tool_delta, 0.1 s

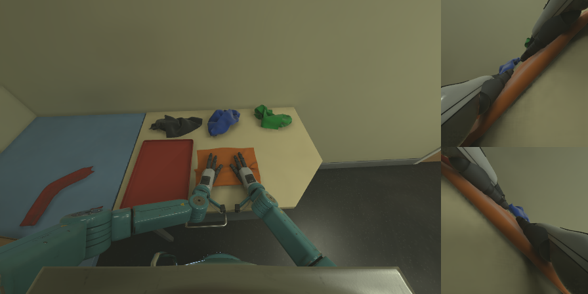R 94 671 355, -9 90 43, -18 -44 88, 28, tips 56 104 74, 26 141 100, 4 153 102. L -43 671 349, 5 90 43, -10 43 -90, 30, tips 57 -104 74, 27 -144 97, 4 -153 102. Base. Head 0 52. Camera 1428, 0 78 62, 100 0 0

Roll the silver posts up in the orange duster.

R501492498500499500501t500500501i500503496m500500500 L500509499500500500501t498499501i500500500m500501500 B500500500 E500500
